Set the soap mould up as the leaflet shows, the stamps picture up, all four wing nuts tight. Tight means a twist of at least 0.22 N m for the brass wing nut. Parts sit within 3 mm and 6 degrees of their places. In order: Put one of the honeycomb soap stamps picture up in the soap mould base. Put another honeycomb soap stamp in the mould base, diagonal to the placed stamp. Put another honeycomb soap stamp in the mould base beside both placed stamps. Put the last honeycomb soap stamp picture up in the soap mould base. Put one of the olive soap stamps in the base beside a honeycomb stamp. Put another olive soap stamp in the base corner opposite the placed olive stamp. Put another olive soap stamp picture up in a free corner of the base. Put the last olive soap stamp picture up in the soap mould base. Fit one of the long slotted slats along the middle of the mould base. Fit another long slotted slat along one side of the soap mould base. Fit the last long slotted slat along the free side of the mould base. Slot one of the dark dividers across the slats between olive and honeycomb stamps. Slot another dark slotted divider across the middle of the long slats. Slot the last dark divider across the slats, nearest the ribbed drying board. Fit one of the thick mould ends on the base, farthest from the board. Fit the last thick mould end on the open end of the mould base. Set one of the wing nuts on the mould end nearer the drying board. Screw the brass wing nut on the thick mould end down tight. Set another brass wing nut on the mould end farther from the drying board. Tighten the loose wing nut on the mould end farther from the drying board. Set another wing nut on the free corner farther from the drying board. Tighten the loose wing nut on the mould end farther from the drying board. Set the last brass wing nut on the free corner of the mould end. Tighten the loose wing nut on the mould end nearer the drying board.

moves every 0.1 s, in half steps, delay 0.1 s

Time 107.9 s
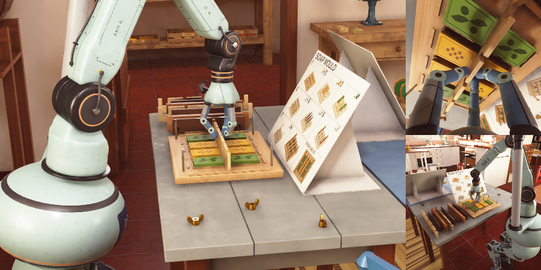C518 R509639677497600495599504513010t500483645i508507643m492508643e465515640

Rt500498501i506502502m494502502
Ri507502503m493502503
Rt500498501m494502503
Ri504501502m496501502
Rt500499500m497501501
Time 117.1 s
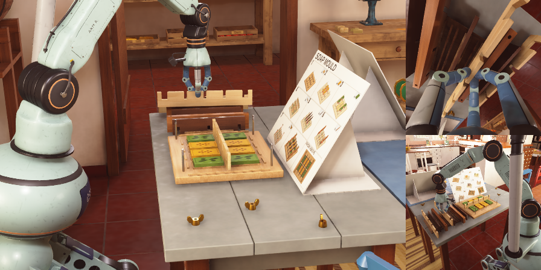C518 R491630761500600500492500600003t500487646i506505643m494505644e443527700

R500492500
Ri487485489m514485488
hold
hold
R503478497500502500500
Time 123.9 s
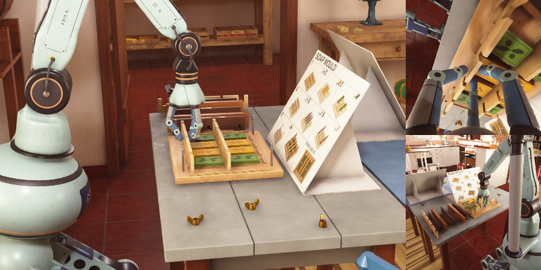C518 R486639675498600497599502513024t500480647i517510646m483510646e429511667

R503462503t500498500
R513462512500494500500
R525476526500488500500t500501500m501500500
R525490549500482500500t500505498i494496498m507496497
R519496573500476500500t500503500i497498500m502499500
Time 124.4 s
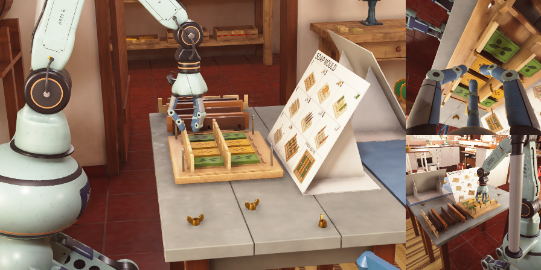C518 R488632678499600497599502517028t500478647i519511646m481511646e426510667

R510500597501468501500t500506498i493496497m507496497
R504500614501458501500t500498501i502501501m498501501
R499500626501450501500t500505498i494496497m507496497
R496500629503446500500t500498501i503502502m497502502
R495500630504442501500
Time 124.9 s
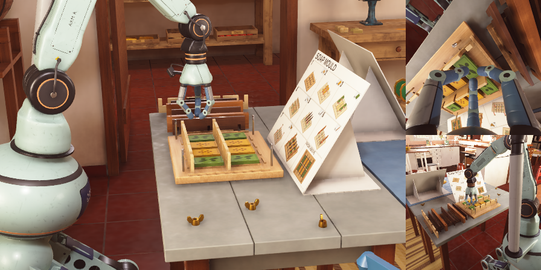C518 R491631704499600496587503549018t500482646i515508645m486508645e433514674

R493500629504440501500
R493502629504440501500m498501501
R495502630504440501500
R495502630503442500500
R495502630503444500500
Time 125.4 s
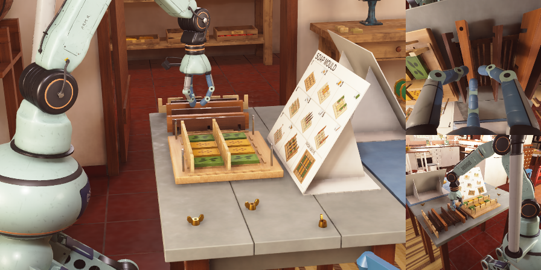C518 R490631740500600497549503587022t500481646i517510646m484509647e440521689

R493502629504446501500
R495504625504452501500
R497506610503462500500
R497506596503470500500
R498508578503478500500
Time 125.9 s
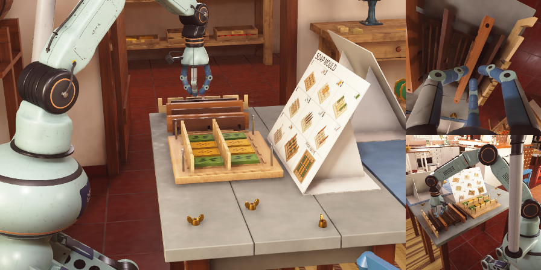C518 R489632773500600498505502600022t500481646i517510646m484509647e444533709

R497510558504486498500
R498512537503492500500
R501512520
R502508507
hold
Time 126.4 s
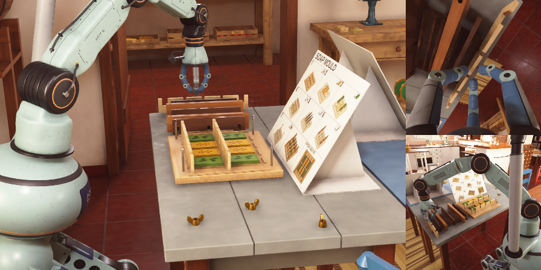C518 R489635787500600499492501600022t500481646i517510646m484509647e446542718

R500500500
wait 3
R501506501
R501512501
R501518501
R500520500
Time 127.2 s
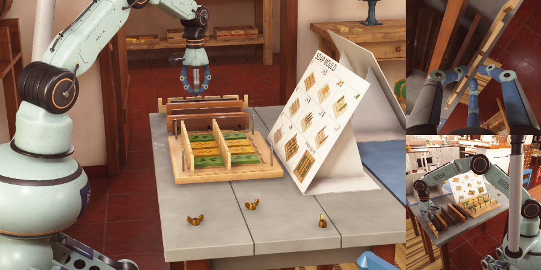C518 R489636788500600500492500600022t500481646i517510646m484509647e446543719

R500520500
R500518500
R500516500t500504498i494497497m506496497
R500514500t500504500i496498500m503498500
R500508500t500505498i494496497m507496497
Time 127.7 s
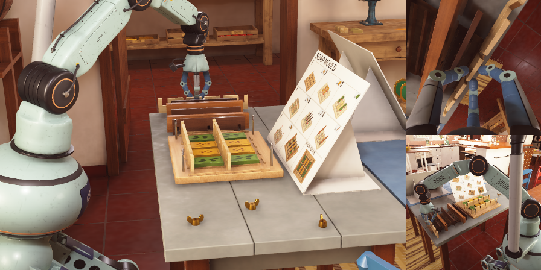C518 R489641788500600500492500600020t500482646i516509646m484509646e447545720

R500504500t500501501i499499501m501499501
R500502500t500498501i498499501m502499501
Ri503502502m501499502
Rt500501500i501500500m500499500
Rt500510496i490494494m510494494
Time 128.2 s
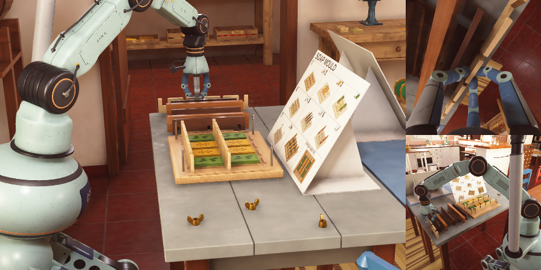C518 R489643788500600500492500600013t500483646i512507646m489507647e447545720

Rt500517492i480488488m519489487
Rt500520489i477487484m523487483
Ri482488487m518488486
Rm518488486
R500496500
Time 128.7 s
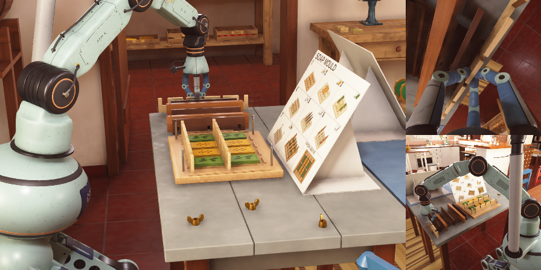C518 R489643788500600500492500600003t500487646i506505643m495505644e447545720

R500492500
R499484501
R499476501
R500466500
R500460500i483488487
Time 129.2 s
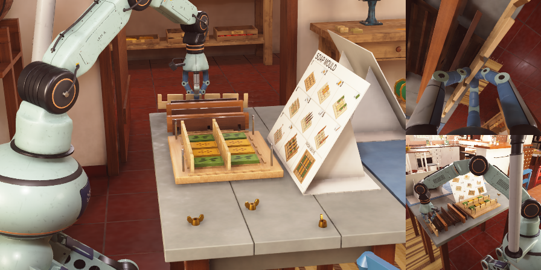C518 R489640788500600500492500600003t500487646i506505643m495505644e446544719

R500458500
R500460500
R501468499
R501480499
R500490500
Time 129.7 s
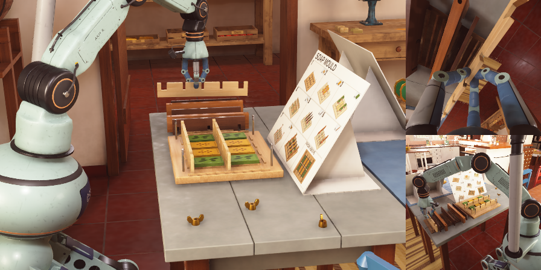C518 R489629788500600500492500600003t500487646i506505643m495505644e445541717

hold
hold
hold
R500480494500502500500
R500460486500504500500
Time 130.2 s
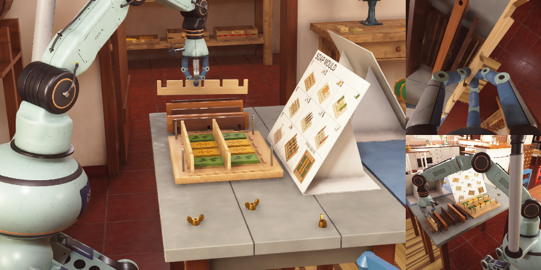C518 R489628788500600500492500600003t500487646i506505643m495505644e445540717

R495450462500508500500
R491450434500514500500
R489456404500520500500
R487468386499524501500
R485478376499528501500
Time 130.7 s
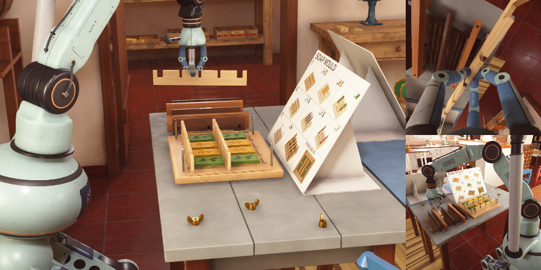C518 R487616771500600500505500600003t500487646i506505643m495505644e441528705

R485484376497528500500
R485490373496530502500
R485494370497532503500
R487496372497534503500
R485498370496536502500
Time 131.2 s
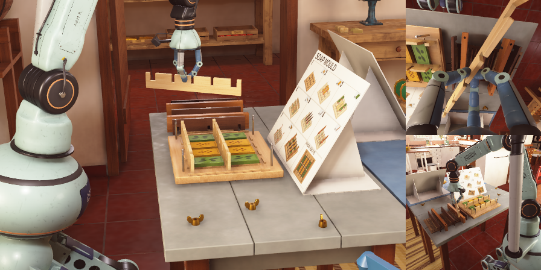C518 R483613737499600500533500595003t500487646i506505643m495505643e430514681

R485500370497536500500
R485500370497536500500
R485500370496538502500
R487500374496538502500
R490500374496538502500
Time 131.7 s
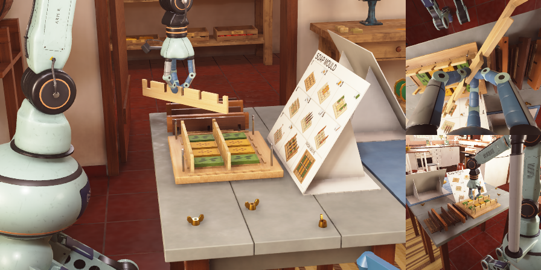C518 R478613702498600500563501578003t500487646i506505643m495505643e415507665

R496500383496534502500
R510500396496530499500
R529500414496526499500
R552498436496524502500
R577498457496524502500
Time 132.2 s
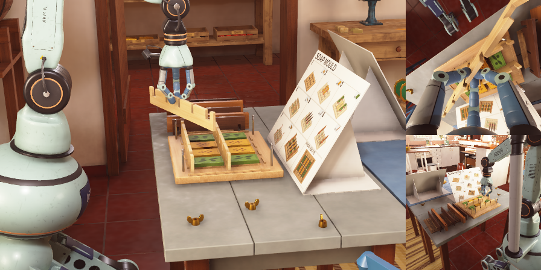C518 R480613674498600499582502557003t500487646i506505643m495505643e406506663

R600500488497528500500
R616502511497530500500
R624506527497530500500
R623512534497528497500
R615526535497526497500
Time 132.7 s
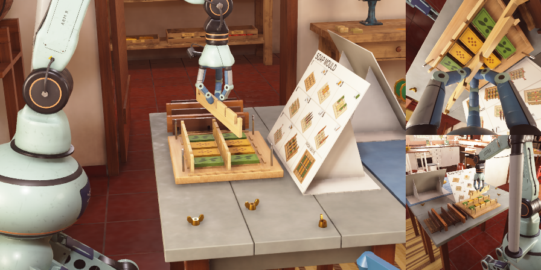C518 R509613674496600498594505533002t500487646i506505643m495505643e430512666

R603542531499524499500
R577556523500520497500
R553564517500516497500
R531562511500510497500
R517556505500506497500
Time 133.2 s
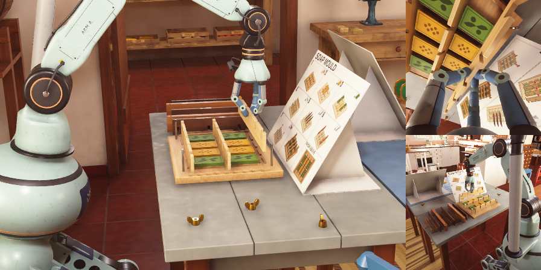C518 R530626680496600497599505514002t500487646i506505643m495505643e454525670

R506540503
R500524500
R500510500
hold
hold
